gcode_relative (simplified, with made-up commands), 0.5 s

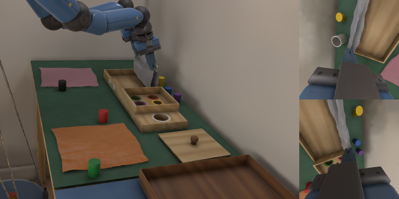R 666 95 129, 34 1 -94, 94 3 34, 2. L 660 294 132, 34 1 -94, -94 -3 -34, 2. Base. Camera 163 -1177 563, 34 85 -39, 94 -33 11

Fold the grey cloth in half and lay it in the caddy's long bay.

T1 G91 G1 X-11.7 Y-1.1 Z-17.8 A0.0 B0.0 C0.0 S2.2
T2 G91 G1 X-11.9 Y0.3 Z-17.5 A0.0 B0.0 C0.0 S0.0
